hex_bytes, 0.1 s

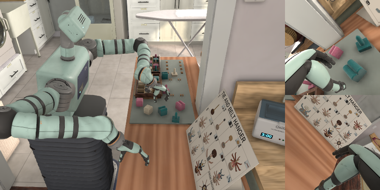R -53 705 588, 0 100 0, 100 0 -8, 81, tips 13 -10 103, 18 89 104, 3 90 105. L 82 766 1057, 0 100 0, -96 0 -28, 48, tips 13 -9 105, 18 -70 106, 4 -70 106. Base. Camera 849, -1 57 82, 100 3 0

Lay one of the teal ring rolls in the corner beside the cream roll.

80080080080080080000080080080080080080080080080086D80283280180379A663800800800800800800800800800800800800
